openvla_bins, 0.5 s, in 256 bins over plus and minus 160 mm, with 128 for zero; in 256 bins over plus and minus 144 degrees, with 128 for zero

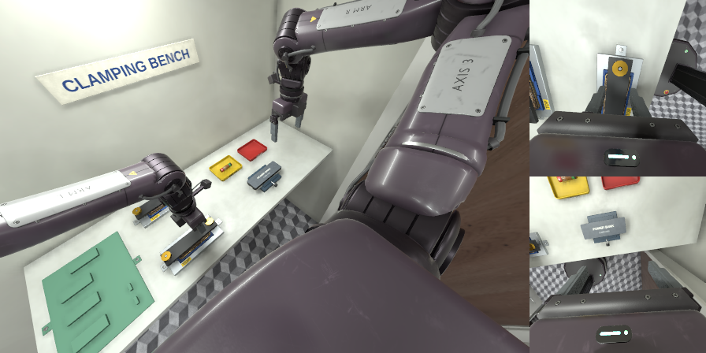R 77 -161 618, 0 63 78, 74 -52 42, 110. L -231 166 608, 0 63 78, 74 52 -42, 44. Base. Camera 661, 0 -63 -78

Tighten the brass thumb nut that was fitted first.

128 128 128 128 128 128 255 102 148 111 128 98 90 102 128 128 128
